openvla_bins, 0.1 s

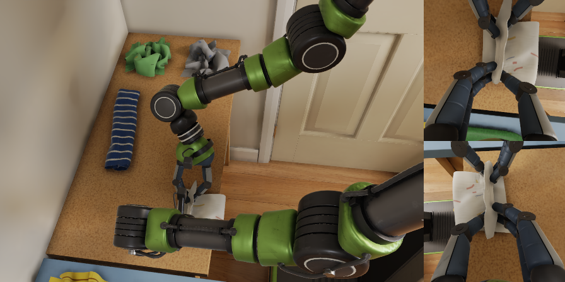R -54 133 999, -12 94 32, -99 -14 4, 0, tips 0 -8 146, 12 5 147, -12 7 148. L -65 199 953, 1 15 99, 99 14 -3, 0, tips 0 7 147, 12 -4 147, -12 -5 148. Base. Camera 1697, -3 -57 -82

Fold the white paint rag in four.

128 128 128 128 128 128 0 128 128 128 128 128 128 128 128 128 128 128 128 128 128 128 0 128 128 128 128 128 128 128 128 128 128 128 128
